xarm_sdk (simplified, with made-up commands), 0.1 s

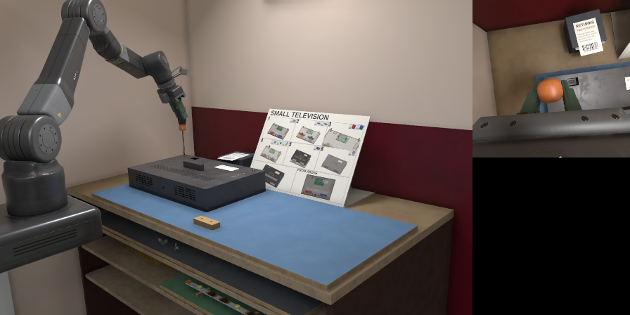R 734 249 250, 41 -3 -91, -6 -100 0, 32. Base. Camera -350 -1159 482, 68 70 -23, 71 -70 -4
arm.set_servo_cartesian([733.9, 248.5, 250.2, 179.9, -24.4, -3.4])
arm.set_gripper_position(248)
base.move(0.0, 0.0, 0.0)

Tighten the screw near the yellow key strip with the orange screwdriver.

arm.set_servo_cartesian([734.3, 247.8, 253.7, 179.9, -23.8, -2.8])
arm.set_gripper_position(0)
base.move(0.0, -0.2, 0.0)
